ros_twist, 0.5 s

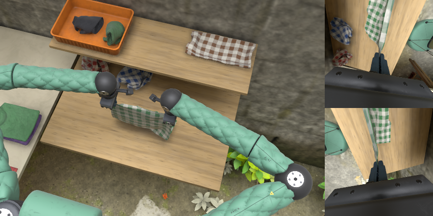R 662 -171 288, 14 0 -99, 99 1 14, 2. L 660 90 288, 14 0 -99, -99 0 -14, 2. Base. Camera -19 -317 1705, 45 12 -89, 28 -96 1

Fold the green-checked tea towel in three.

right_twist: {linear: {x: -0.107, y: 0.000, z: -0.105}, angular: {x: 0.00, y: 0.08, z: -0.01}}
right_gripper: {position: 0.001}
left_twist: {linear: {x: -0.106, y: -0.002, z: -0.106}, angular: {x: 0.00, y: 0.08, z: 0.00}}
left_gripper: {position: 0.001}
cmd_vel: {linear: {x: 0.000, y: 0.000}, angular: {z: 0.000}}
